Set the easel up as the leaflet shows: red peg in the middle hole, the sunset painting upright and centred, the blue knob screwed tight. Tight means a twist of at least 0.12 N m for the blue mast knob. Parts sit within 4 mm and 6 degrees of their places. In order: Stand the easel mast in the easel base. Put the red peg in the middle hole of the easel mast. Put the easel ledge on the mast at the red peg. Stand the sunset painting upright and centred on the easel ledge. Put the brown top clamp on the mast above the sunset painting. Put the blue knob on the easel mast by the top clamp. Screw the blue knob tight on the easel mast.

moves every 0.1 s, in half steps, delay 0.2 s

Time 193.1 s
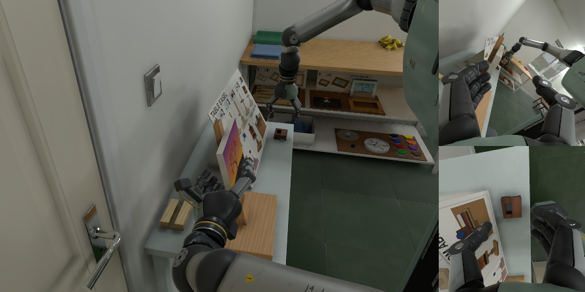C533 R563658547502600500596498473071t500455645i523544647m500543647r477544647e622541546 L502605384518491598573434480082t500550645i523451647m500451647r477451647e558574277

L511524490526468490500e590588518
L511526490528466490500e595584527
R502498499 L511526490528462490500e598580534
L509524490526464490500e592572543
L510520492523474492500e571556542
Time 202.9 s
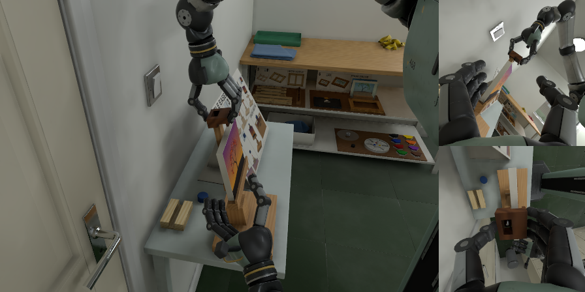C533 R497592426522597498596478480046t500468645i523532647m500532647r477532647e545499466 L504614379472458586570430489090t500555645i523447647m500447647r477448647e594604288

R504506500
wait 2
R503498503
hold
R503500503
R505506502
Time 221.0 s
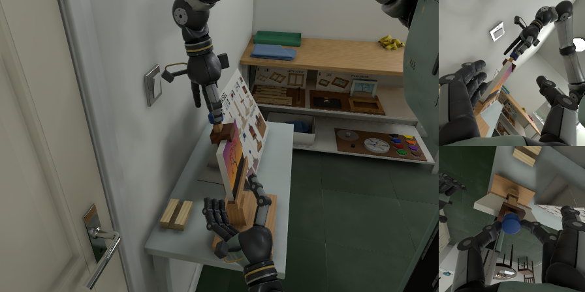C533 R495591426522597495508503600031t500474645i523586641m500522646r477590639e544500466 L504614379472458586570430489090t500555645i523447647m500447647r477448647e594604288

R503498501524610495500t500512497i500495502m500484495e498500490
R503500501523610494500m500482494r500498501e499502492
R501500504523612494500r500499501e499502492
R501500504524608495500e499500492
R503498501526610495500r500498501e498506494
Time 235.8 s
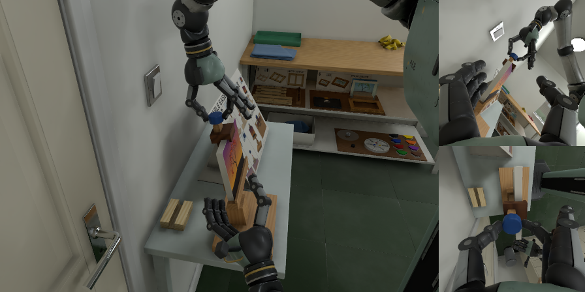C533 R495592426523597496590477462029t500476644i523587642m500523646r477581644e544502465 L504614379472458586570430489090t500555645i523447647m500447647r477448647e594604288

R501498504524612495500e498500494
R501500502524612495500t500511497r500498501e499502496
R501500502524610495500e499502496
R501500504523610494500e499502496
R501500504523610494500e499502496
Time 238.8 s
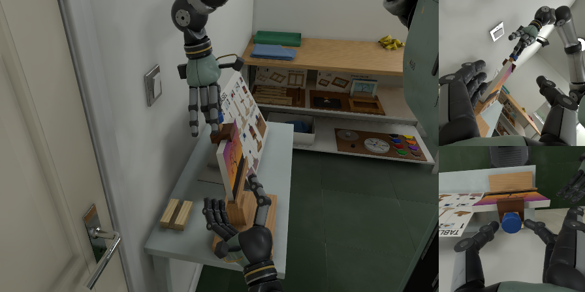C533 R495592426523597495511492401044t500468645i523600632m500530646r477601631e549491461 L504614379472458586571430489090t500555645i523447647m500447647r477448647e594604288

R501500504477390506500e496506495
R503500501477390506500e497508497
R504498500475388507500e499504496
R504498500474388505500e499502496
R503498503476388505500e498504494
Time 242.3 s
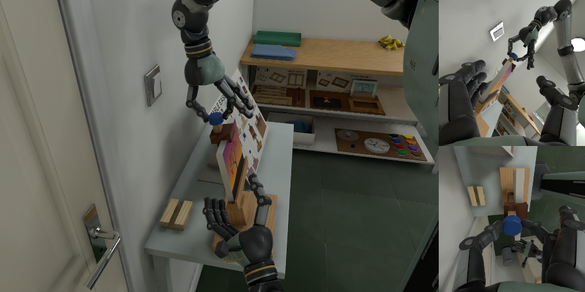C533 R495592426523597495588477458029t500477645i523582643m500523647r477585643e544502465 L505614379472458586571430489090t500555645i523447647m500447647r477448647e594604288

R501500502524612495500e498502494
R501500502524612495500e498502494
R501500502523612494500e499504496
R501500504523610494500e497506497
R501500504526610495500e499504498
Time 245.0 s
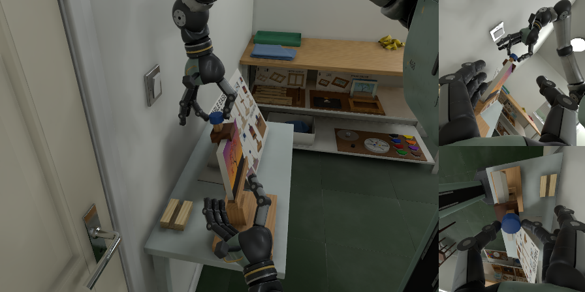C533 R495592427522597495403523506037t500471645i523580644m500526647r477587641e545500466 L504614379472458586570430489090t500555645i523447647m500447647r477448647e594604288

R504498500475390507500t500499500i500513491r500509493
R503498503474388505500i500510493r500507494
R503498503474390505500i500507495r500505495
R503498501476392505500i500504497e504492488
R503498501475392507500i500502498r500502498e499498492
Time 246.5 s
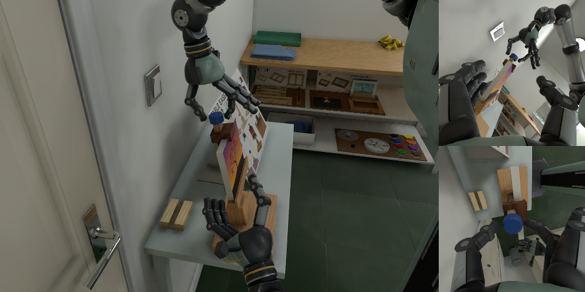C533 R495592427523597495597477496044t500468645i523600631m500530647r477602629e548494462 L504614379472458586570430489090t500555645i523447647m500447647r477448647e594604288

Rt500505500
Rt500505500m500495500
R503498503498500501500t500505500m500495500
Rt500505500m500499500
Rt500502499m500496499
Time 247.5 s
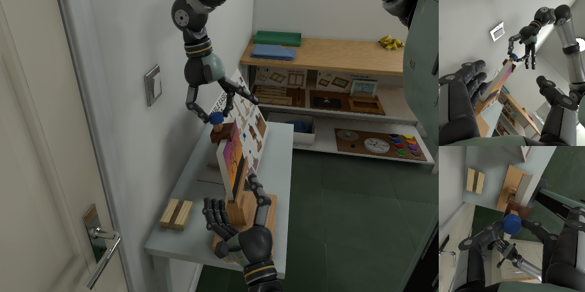C533 R495592427523597495594479525030t500476644i523595636m500523646r477598633e548493462 L504614379472458586570430489090t500555645i523447647m500447647r477448647e594604288

R503498501522592496500i500496502r500493505
R503498501526614495500i500497502r500493505
R501498502526616495500i500497502r500493504
R501498504524614495500i500495503r500493504
R501498504524610495500i500496502r500493504e491520503
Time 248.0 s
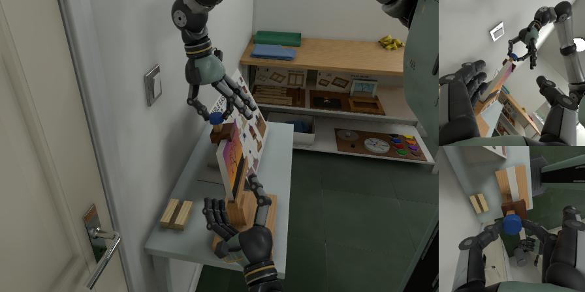C533 R495592427523597496583478448029t500476644i523590639m500524646r477589639e545499464 L504614379472458586570430489090t500555645i523447647m500447647r477448647e594604288

R501498504519586495500r500493504e499500492
R501498504514558497500i500497501r500494503
R501498504510544498500i500496502e500500494
R501500504508540499500i500495502e502496493
R501498504508540499500i500495502r500498501
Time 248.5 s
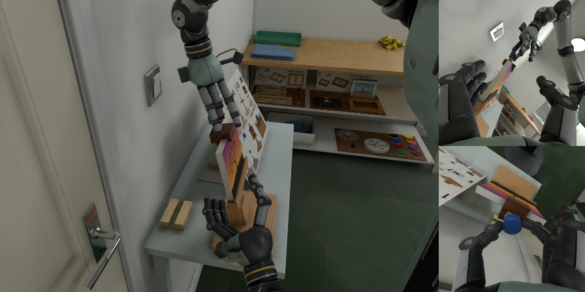C533 R495592427523597495526489404029t500476644i523583642m500524646r477580644e544501466 L504614379472458586571430489090t500555645i523447647m500447647r477448647e594604288

R501498504510540498500
R501500504510540498500e498502494
R501498504508540499500
R501498504508540499500
R500500504510540498500e499502492
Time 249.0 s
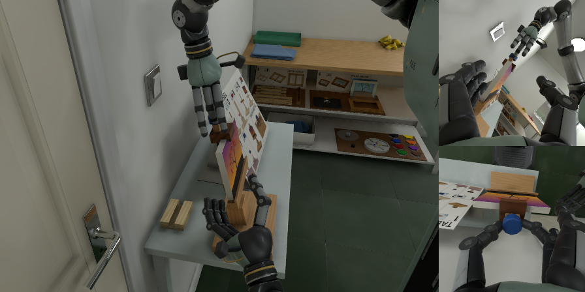C533 R495592426523597495485498401029t500476645i523579644m500524646r477578645e544501466 L504614379472458586570430489090t500555645i523447647m500447647r477448647e594604288

R500498504510542498500e502494489
R501498504510540498500
R502498506508540497500e500500496
R502498506508540499500
R502498506510540498500
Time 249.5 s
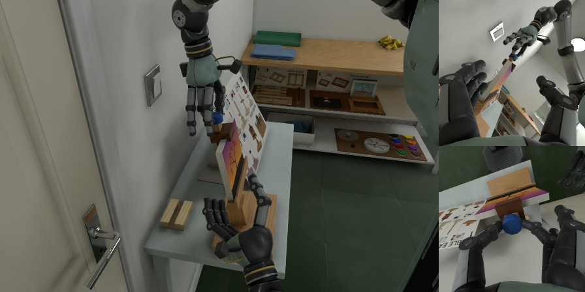C533 R495592426523597495453507412029t500476645i523579644m500523646r477578645e544501466 L504614379472458586570430489090t500555645i523447647m500447647r477448647e594604288

R501500504510540498500e498502494
R500500504508540499500e502494493
R502498506508540499500
R502498506510542498500
R502498506510542498500e498500494
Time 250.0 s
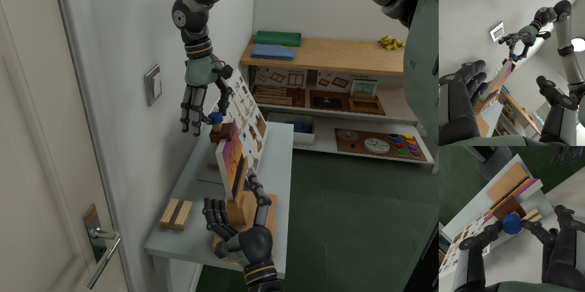C533 R495592426523597495422515440029t500476645i523579644m500523646r477578645e545501466 L504614379472458586571430489090t500555645i523447647m500447647r477448647e594605288

R501498504508540499500
R501498504508540499500
R501498504509542497500e500500489
R501498504509540497500
R501498504508530499500
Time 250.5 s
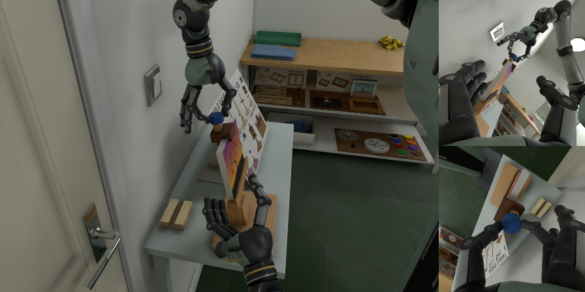C533 R495592427523597495405521475029t500476645i523579644m500522646r477578645e544501467 L504614379472458586570430489090t500555645i523447647m500447647r477448647e594604288

R501498504504522500500
R503498501498492501500
hold
hold
hold
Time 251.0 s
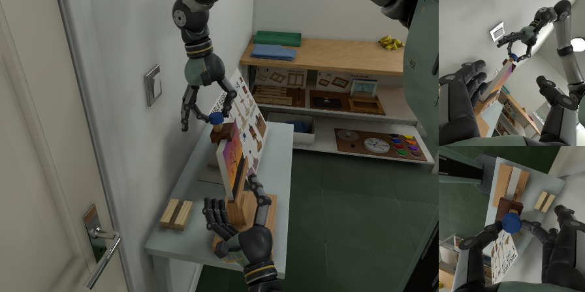C533 R495592427523597495404521479029t500476645i523579644m500522646r477578645e544501466 L504614379472458586570430489090t500555645i523447647m500447647r477448647e594604288

hold
R503498503502510499500
R503498503504518499500e500500496
R503498503502514499500
hold
hold
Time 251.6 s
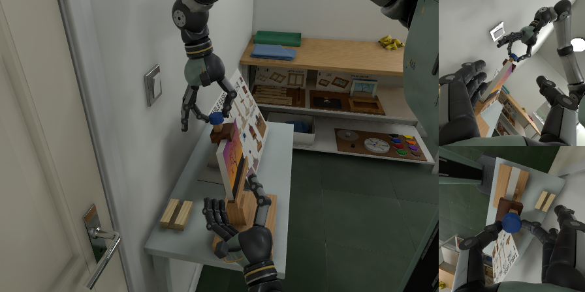C533 R495592427523597495403522487029t500476645i523579644m500522646r477578645e544501466 L504614379472458586570430489090t500555645i523447647m500447647r477448647e594604288

Rt500510497i500499501m500486496 L506500498
R503498503502504499500t500503499i500499500m500495499 L508502493e505502502
Rt500499500i500500499m500501500 L513506484e514504503
R503498501500500500500i500501500 L521510477e518504502
R503498501500500500500i500501500m500501500 L524512472e520502501
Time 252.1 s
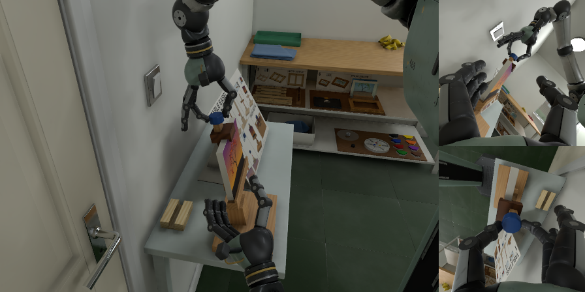C533 R495592427523597495403522489030t500475645i523578645m500523646r477578645e544501466 L505614378472458586571430489090t500555645i523447647m500447647r477448647e596605288

R504500500500502500500t500499500 L525510469e519500499
Rt500497500m500502500 L525512469e516500498
R505498502500498500500t500492500i500508496m500507500r500508496 L525512469e515500499
R507490502t500492500i500514492m500509500r500514492 L523512470e513498500
R511480500t500494500i500514492m500506500r500515491 L525512469
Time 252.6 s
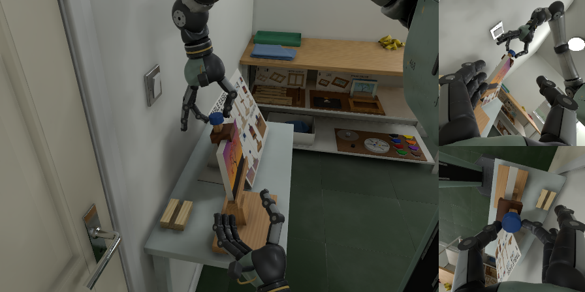C533 R495592427523597495403522489035t500473645i523579645m500525646r477578645e544501466 L511618370472459586570430489090t500555645i523447647m500447647r477448647e602604288

R517462500t500497500i500513491r500513491e513474501 L524510472
R521446499t500499500i500511492r500512491e525456497 L523510475
R525440497i500509493r500509493e526454495 L516506481
R525444497r500506495 L511504490
R519456499r500504497 L505502496
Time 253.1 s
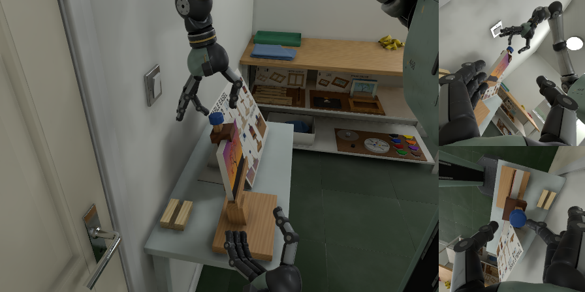C533 R499581426522597495403522488048t500466645i523600632m500532646r477599632e549492467 L517622361472458586570430489090t500555645i523447647m500447647r477448647e605602285

R511474500 L503500501
R507488502i500501499
hold
hold
hold
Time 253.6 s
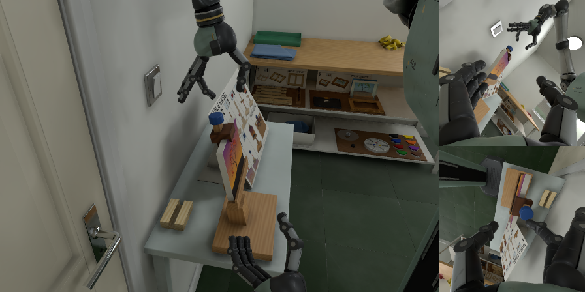C533 R501575425523597495403522488048t500466645i523602630m500532646r477603629e551488467 L517622360472458586570430489090t500555645i523447647m500447647r477448647e605601285

hold
hold
L501498504
hold
hold
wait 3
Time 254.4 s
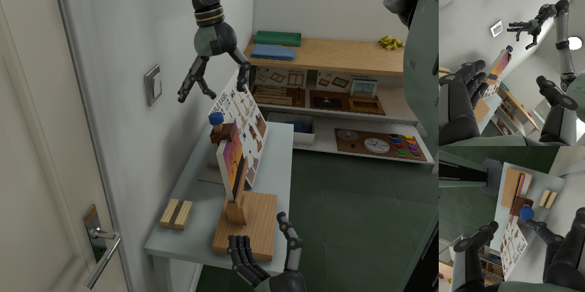C533 R501575425523597495403522488048t500466645i523602629m500532646r477603629e551489467 L517622361472458586570430489090t500555645i523447647m500447647r477448647e605602285

hold
hold
hold
hold
hold
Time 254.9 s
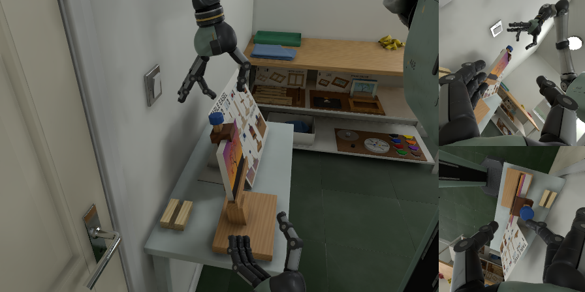C533 R501575425523597495403522488048t500466645i523602629m500532646r477603629e551489467 L517622361472458586570430489090t500555645i523447647m500447647r477448647e605602285

done
